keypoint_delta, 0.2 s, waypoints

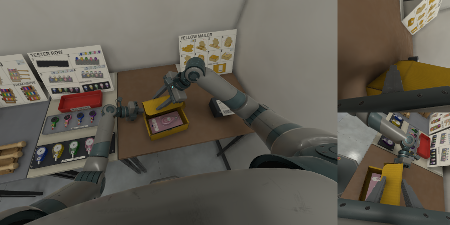R -56 545 395, -58 81 3, -34 -27 90, 48. L -93 717 459, 85 42 32, 40 -91 15, 0. Base. Head -12 58. Camera 763, 0 85 53, 100 0 0

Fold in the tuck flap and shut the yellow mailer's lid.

R518537452489499533494484519 L500500500 B500500500
